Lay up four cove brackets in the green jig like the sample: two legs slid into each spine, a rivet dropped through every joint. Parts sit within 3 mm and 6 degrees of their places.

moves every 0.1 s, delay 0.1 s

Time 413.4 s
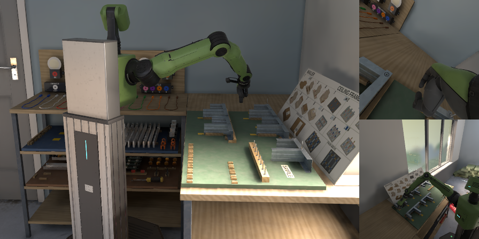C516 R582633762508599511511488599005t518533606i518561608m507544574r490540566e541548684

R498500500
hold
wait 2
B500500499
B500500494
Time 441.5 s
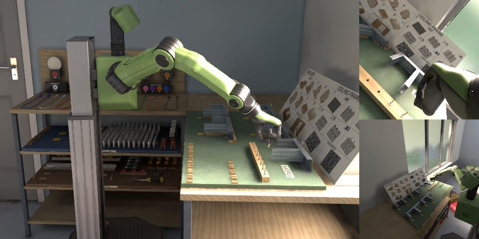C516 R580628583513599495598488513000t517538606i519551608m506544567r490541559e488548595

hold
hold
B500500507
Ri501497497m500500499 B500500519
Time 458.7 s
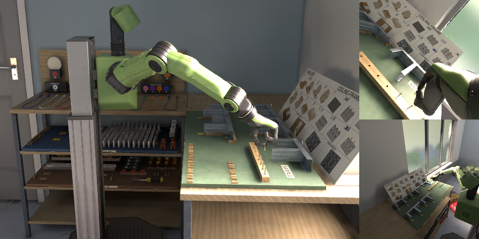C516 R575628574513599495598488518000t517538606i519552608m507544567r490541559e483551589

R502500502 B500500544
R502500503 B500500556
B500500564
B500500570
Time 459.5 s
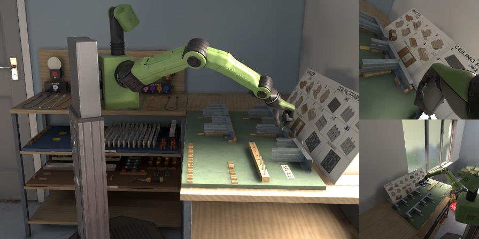C516 R607628638514599500585488551000t517538606i519552608m507544567r490541559e514550617

B500500551
R500500499 B500500539
B500500525
R500500498 B500500510
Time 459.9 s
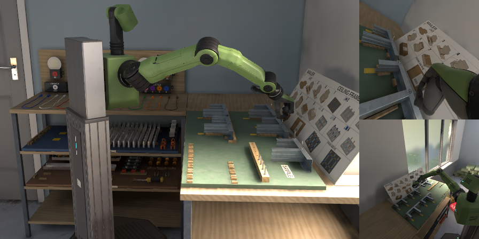C516 R614628665514599502577488563000t517538606i519552608m507544567r490541559e526550633

hold
hold
hold
R500500500
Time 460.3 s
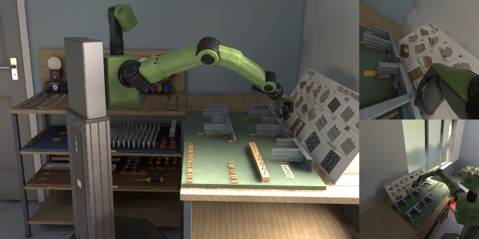C516 R614628666514599502576488564000t517538606i519552608m507544567r490541559e527551635

hold
hold
hold
hold
hold
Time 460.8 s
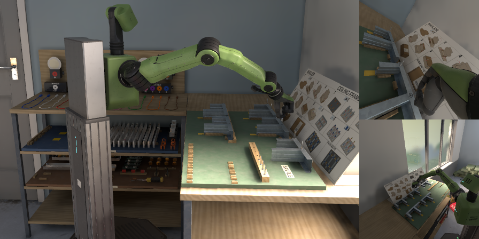C516 R614628666514599502576488564000t517538606i519552608m507544567r490541559e527551635

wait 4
R500501502501502499500
R500502503501503499500
R500504503501503499500
R500506501501503500500
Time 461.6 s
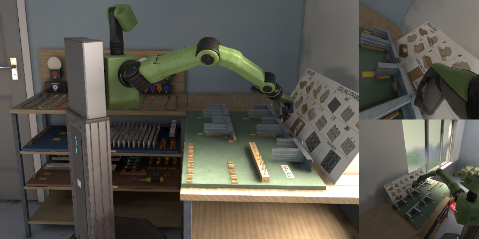C516 R614629667515599503578486561000t517538606i519552608m507544567r490541559e527551635

R500507500500503500500
R500506500500502500500
hold
hold
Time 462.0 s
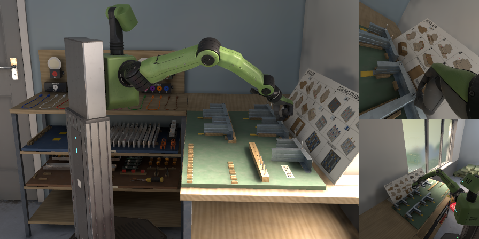C516 R614631667515599503580486558000t517538606i519552608m507544567r490541559e527551635

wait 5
R500501500
R500502500500501500500
R499503500
R499503501500502500500
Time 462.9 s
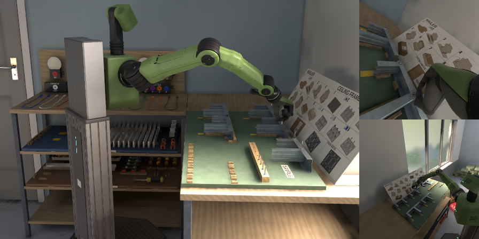C516 R614632667515599503581486558000t517538606i519552608m507544567r490541559e527551635

R500502500
R500501500
hold
hold
hold
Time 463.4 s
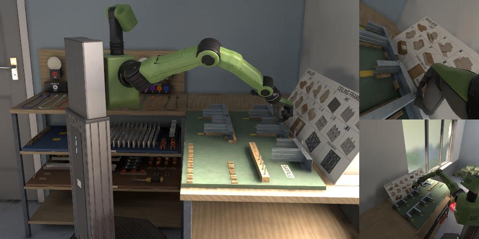C516 R614633667515599503581486556000t517538606i519552608m507544567r490541559e527552635

hold
hold
R500503500500501500500
R500506500500503500500
R500505500
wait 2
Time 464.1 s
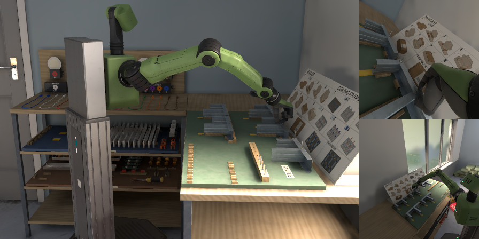C516 R614634667515599502583486554000t517538606i519552608m507544567r490541559e528552636

Rt500502499
Rt500501500i500499500
Rt500499500i500501500
Rt500498500i500502500
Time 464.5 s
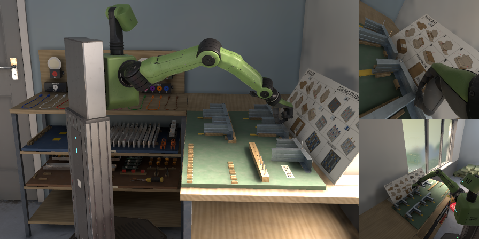C516 R614634667515599502583486554000t517538606i519552608m507544567r490541559e528552636

Rt500496500i500503500
Rt500495501i499504500
Rt500496500i499508499m500500503r500499503
Rt500499500m500500502r500499505
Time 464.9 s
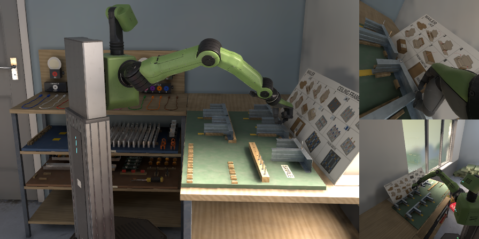C516 R614634667515599502583486554000t517534606i519555608m507544567r490541559e528552636

Rm500500502r500499505
Rm500500505
Rr500500502
hold
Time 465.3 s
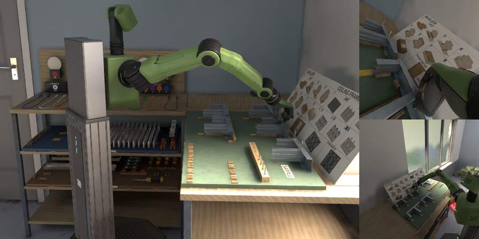C516 R614634667515599502583486554005t517533606i518562607m507543571r490540565e528552636

Rm499500502
R499495500500498500500
R499488500500495500500m500500501
R500481500500493500500
R500476500500492500500
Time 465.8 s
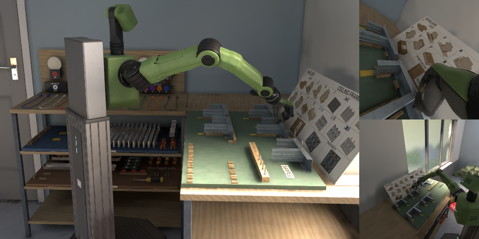C516 R614632667515599503581486557005t517533606i518562607m506543574r490540566e527552635

R500476501500492500500
R500479501500493500500
R500488500
R500496500
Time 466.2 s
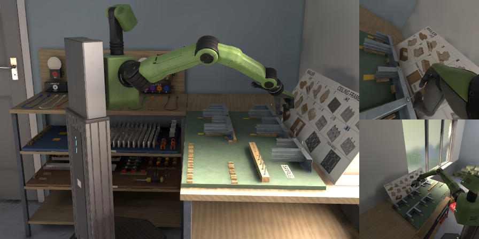C516 R614623667515599504574486565005t517533606i518562607m507543574r490540566e526549634

hold
hold
R499498500
R499495500e500495501
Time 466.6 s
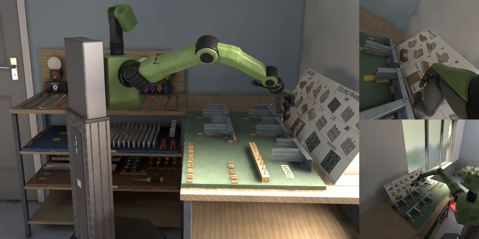C516 R614621667515599505573486567005t517533606i518562607m507543574r490540566e526549634

R500489500e501489501
R500484501e500483501
R499479501e500481500
R499475500e500478500
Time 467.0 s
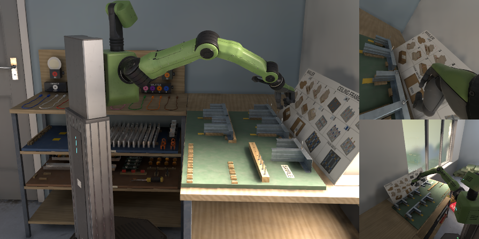C516 R614616667515599505573486567005t517533606i518562607m507543574r490540566e526545634

R499473500e500477500
R499474500e500477500
R499475500e500477501
R499477500499500500500e500478501
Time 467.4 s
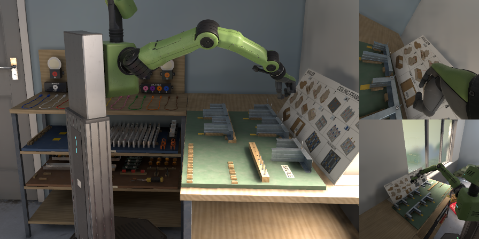C516 R614605667515599505573486567005t517533606i518562607m507543574r490540566e525534634

R499476500e500478501
R499477500e500478500
R499477500e500478500
R499477500e500478500
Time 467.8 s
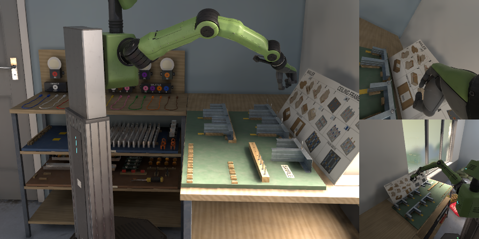C516 R614595667515599505573486567005t517533606i518562607m507543574r490540566e525524634

R499477500e500478500
R499477500e500478500
R499478500e500478500
R499477500e500478500
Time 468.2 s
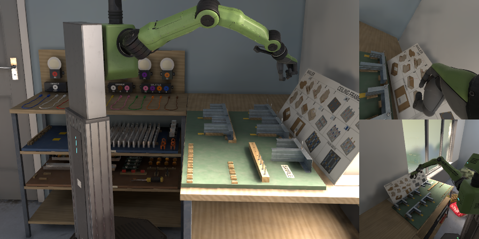C516 R614585667515599505573486567005t517533606i518562607m507543574r490540566e525514634

R499477500e500478500
R499477500e500478500
R499480500e500479500
R499484500e501481500
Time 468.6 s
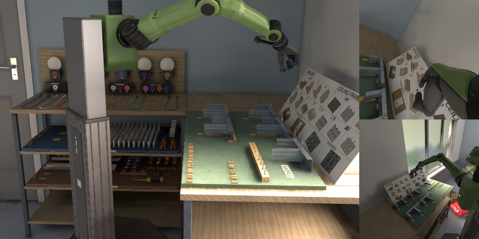C516 R614575667515599505573486567005t517533606i518562607m507543574r490540566e525504634

R499490500e500488500
hold
hold
hold
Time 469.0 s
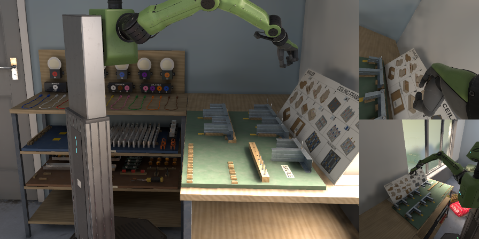C516 R614572667515599504573486567005t517533606i518562607m507543574r490540566e526499634

hold
R500498501
R500499499
R500504490
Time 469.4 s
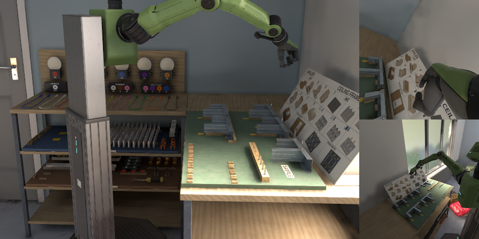C516 R614572667515599505573486567005t517533606i518562607m507543574r490540566e526499634

R501509479501501500500
R500514468501502500500
R499518462
R497521458500502500500
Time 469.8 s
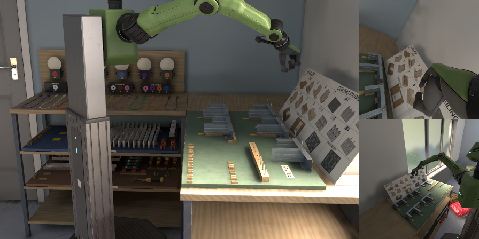C516 R614575659515599505574485566005t517533606i518562607m507543574r490540566e525503629

R495523457500502500500
R493524457500502499500
R491524457500502499500
R489525458500502500500
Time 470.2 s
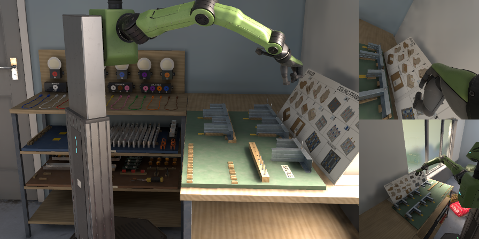C516 R611586638516599505576484564005t517533606i518562607m507543574r490540566e522512620

R487526459500502500500
R485526461500502500500
R484526462499502500500
R482527463499502501500
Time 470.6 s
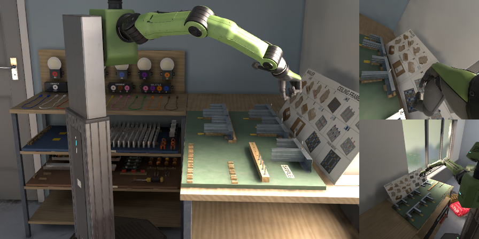C516 R605598620516599505577484561005t517533606i518562607m507543574r490540566e516522611

R480527463499503501500
R479527464
R477527466500502500500
R475528467499502501500
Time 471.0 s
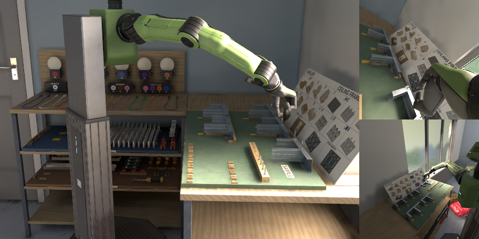C516 R596609605516599504579485559005t517533606i518562607m507543574r490540566e511531605

R474528469499502501500
R472528470499502501500
R471528471499502501500
R472526475499502501500
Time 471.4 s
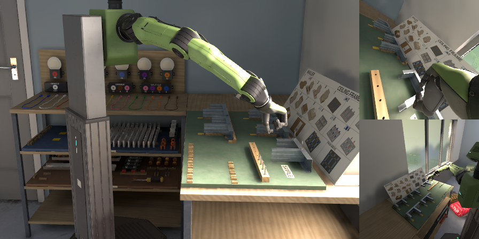C516 R584622591515599502581486556005t517533606i518562607m507543574r490540566e503540600

R474523478
R477519482500501501500
R481515486500501501500
R489508493
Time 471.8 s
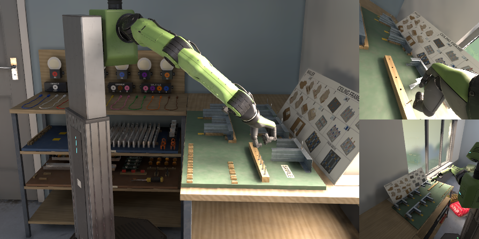C516 R573631582514599502583487555005t517533606i518562607m507543574r490540566e497547597

hold
hold
hold
hold
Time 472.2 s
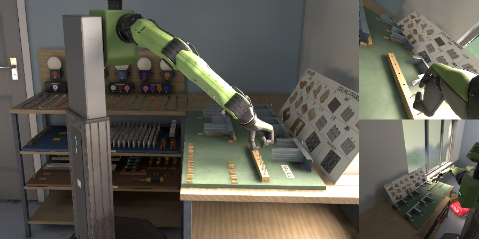C516 R571633581514599502583488555005t517533606i518562607m507543574r490540566e495549596

R500500500
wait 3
R500503500499503500500
R500508500499506500500
R499515500500510500500
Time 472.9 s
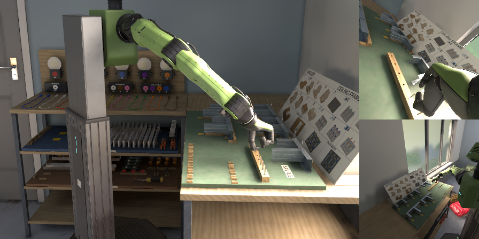C516 R571633581514599501584488553005t517533606i518562607m507543574r490540566e495548596

R500520500500514500500
R500518500500514500500
R500513500500510500500
R500507500500506500500
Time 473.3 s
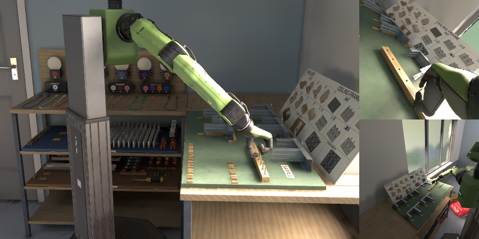C516 R571640581514599498592488537005t517533606i518562607m507543574r490540566e492551596

hold
hold
hold
Rt500505500i500496501
hold
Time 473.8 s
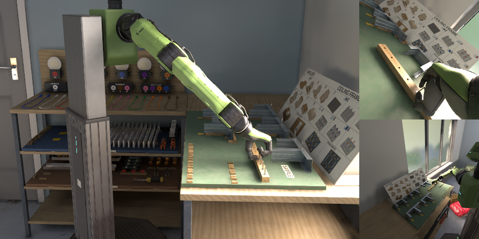C516 R571642581514599497594488532005t517533606i518562607m507543574r490540566e492552596

Ri500495500
Ri501494500
hold
Rt500501500i501495500
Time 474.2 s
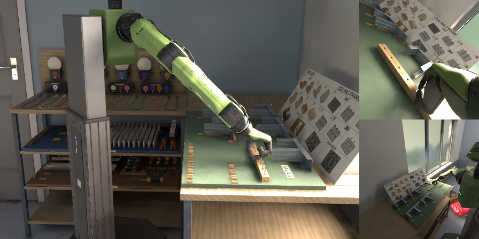C516 R571642581514599497594488532000t517538606i519555608m507543574r490540566e492552596

Rt500502500
Rt500499500i500498499
Rt500501498i500497497m500500498r500500499
Rt501501498m500500497r500500497
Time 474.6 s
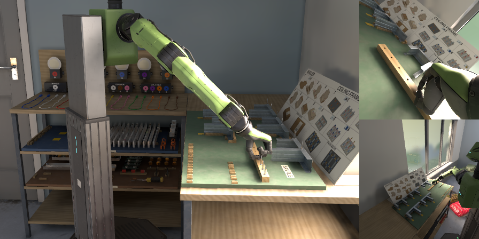C516 R571642581514599497594488533000t517537607i519553608m507543574r490540566e492552596

Rt501503498i501496498m500500497
Rm500500497r500500497
Ri500498500m500500497r500500497
Rm500500497
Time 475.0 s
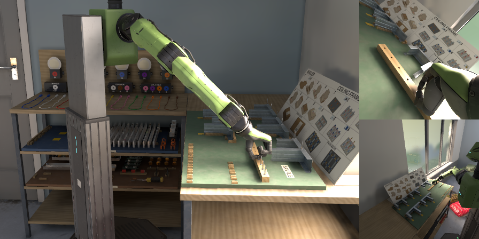C516 R571642581514599497594488533000t518538606i520551607m507543570r490540562e492552596

Ri500498499m500500497r500501498
hold
hold
R500496500500497500500
R500492500500493500500
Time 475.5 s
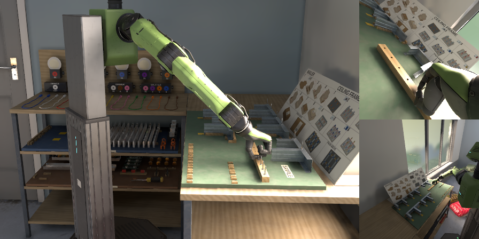C516 R571642581514599497594488533000t518538606i519551608m507543567r490541560e492552596

R500488500500490500500
R500485500500488500500
R500480501500485500500
R502477503499484500500
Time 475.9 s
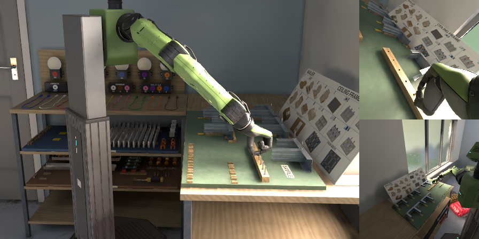C516 R571638581514599499589488545000t518538606i519551608m507543567r490541560e493550596

R509486516497485497500
R517497532495487495500
R520502543492488495500
R518502547489488496500
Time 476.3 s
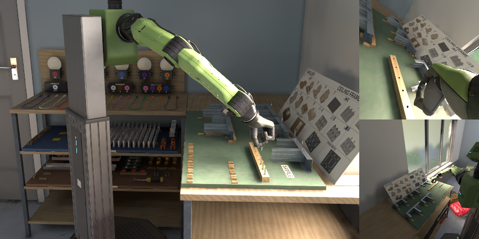C516 R575632588518598498576487564000t518538606i519551608m507543567r490541560e497547597

R514501546487488497500
R510500542487488498500
R508500536486488498500
R507500531486490498500
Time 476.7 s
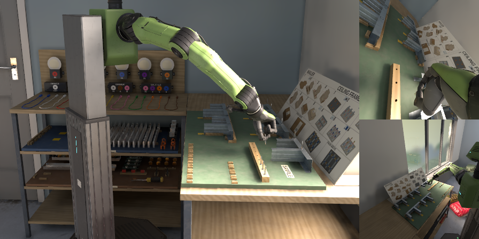C516 R582632606524596484563497578000t518538606i519551608m507543567r490541560e504539600

R505501526489495497500
R504502521492500495500
R502502514493503493500
R501501509492504492500
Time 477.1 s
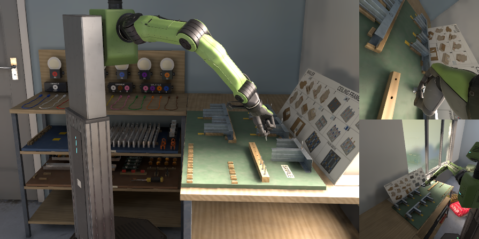C516 R585633617530590470556509582000t518538606i519551608m507543567r490541560e510533604

R499499506492505492500
R498498506493505492500
R499497508500507492500
R500498510508509493500
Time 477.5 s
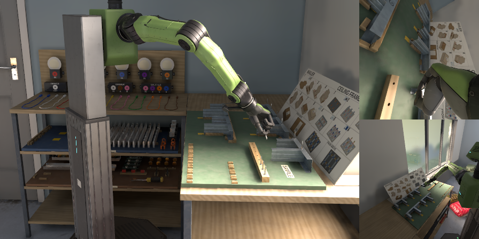C516 R585632620538582457563511577000t518538606i519551608m507543567r490541560e508534603

R501499513512511493500
R502499516513511493500
R503499521513512492500
R503498526512512492500
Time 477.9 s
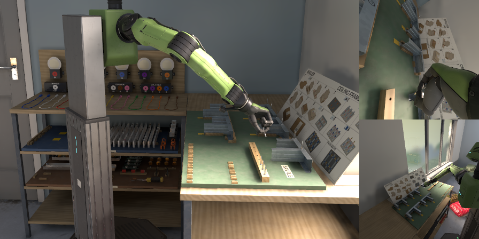C516 R586632626540584464574493567000t518538606i519551608m507543567r490541560e500545599

R502497531512513493500
R502497534512513495500
R501496539512513496500
R501495544512513498500
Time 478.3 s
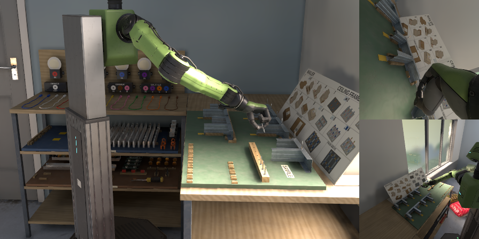C516 R587631636542585470583477550000t518538606i519551608m507543567r490541560e492564600

R500493548512513500500
R499492550512512502500
R496491550511510504500
R493490549510509506500
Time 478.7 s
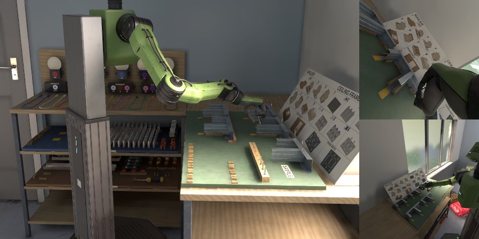C516 R587628659538590479591467525000t518538606i519551608m507543567r490541560e490586614

R490489549509507507500
R488488548508505509500
R485488546506504510500
R483487543505502511500
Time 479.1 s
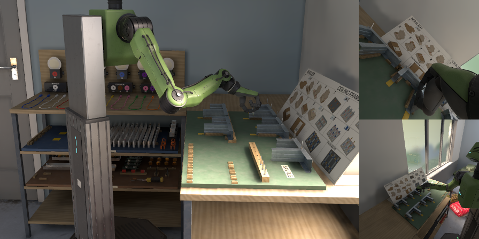C516 R583624680527596488596474511000t518538606i519551608m507543567r490541560e492600635

R484489534504501509500
R488492524503500507500
R493495512
hold
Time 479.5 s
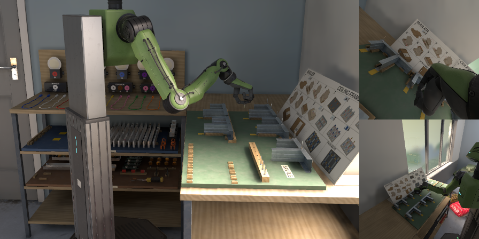C516 R577619695515599493599486507000t518538606i519551608m507543567r490541560e495605651

hold
hold
hold
hold
R500501500
